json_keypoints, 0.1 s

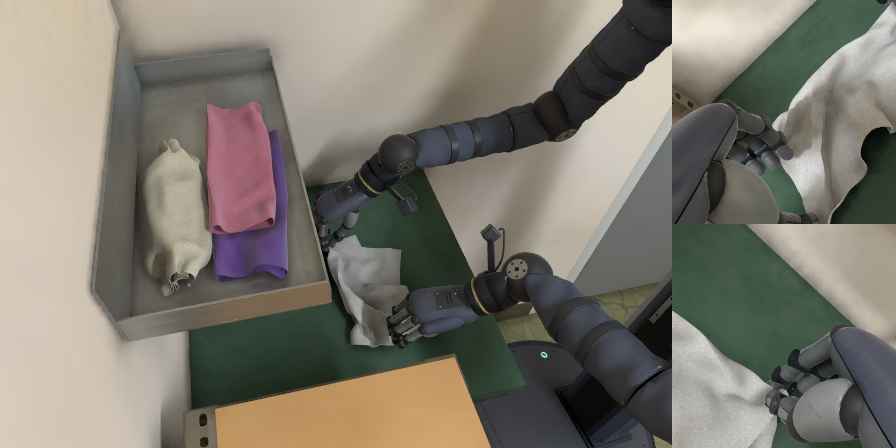R 548 -313 29, 14 0 -99, 99 2 14, 0, tips 21 49 121, 25 60 127, 5 48 123, -12 48 122, -28 50 109. L 467 -85 34, 21 -5 -98, -95 24 -22, 49, tips 19 -10 125, 21 -74 125, 4 -74 125, -12 -74 122, -28 -76 109. Camera 713 286 818, -18 -62 -76, -96 28 -1
{"right": {"points": [531.1, -313.0, 147.6, 538.0, -313.3, 27.4, 557.8, -313.0, 30.2], "thumb": [21.3, 49.2, 121.3], "index": [24.6, 60.2, 127.2], "middle": [4.7, 48.2, 122.8], "ring": [-12.3, 48.1, 121.7], "little": [-28.0, 49.9, 109.2]}, "left": {"points": [441.6, -78.8, 150.6, 434.5, -77.1, 26.0, 499.6, -93.6, 41.1], "thumb": [19.2, -9.9, 125.0], "index": [20.8, -73.9, 125.3], "middle": [3.6, -73.7, 125.2], "ring": [-12.4, -74.4, 121.6], "little": [-27.9, -76.3, 109.0]}}

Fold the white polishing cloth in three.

{"right": {"points": [531.4, -312.7, 147.6, 538.2, -313.0, 27.4, 558.0, -312.7, 30.2], "thumb": [19.7, 72.7, 107.9], "index": [19.3, 35.2, 116.7], "middle": [4.6, 45.0, 120.9], "ring": [-12.3, 48.0, 121.7], "little": [-27.9, 49.9, 109.2]}, "left": {"points": [455.9, -82.9, 160.9, 449.7, -81.3, 37.1, 508.9, -96.9, 49.7], "thumb": [15.2, -15.9, 124.0], "index": [20.8, -73.0, 125.3], "middle": [3.6, -73.6, 125.2], "ring": [-12.4, -73.5, 121.7], "little": [-27.0, -75.4, 109.0]}}
